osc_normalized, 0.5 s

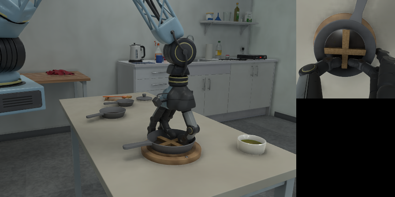R 495 -411 34, 0 0 -100, -6 100 0, 15, tips 0 -22 158, 30 95 176, 0 16 160, -30 108 170. Camera -24 -959 336, 58 78 -22, 81 -59 1

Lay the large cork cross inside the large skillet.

[0.002, -0.002, 0.094, 0.000, 0.000, 0.000, 0.78, 0.000, 0.000, 0.000, 0.000, 0.023, -0.010, 0.000, 0.010, 0.000, 0.000, 0.013, -0.008]
